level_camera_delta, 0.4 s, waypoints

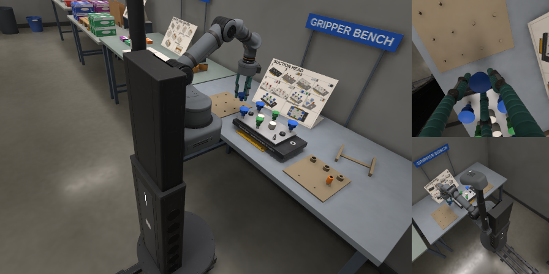R 257 614 1250, 1 100 1, 50 -1 87, 49. Base. Camera 748, 5 59 80, 100 -8 0

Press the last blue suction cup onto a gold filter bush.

R555470369499512501494 B500500500
